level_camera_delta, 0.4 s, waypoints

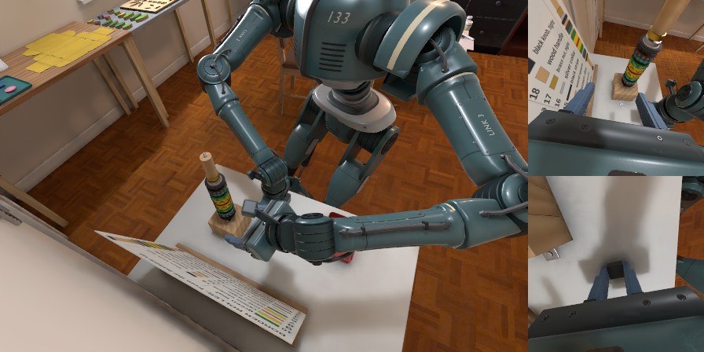R -21 714 408, 0 100 0, 46 0 89, 25. L -90 507 263, -66 61 44, 56 0 83, 74. Base. Camera 728, -7 79 61, 100 8 0

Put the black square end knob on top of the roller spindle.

R497344525501492503491 B500500500
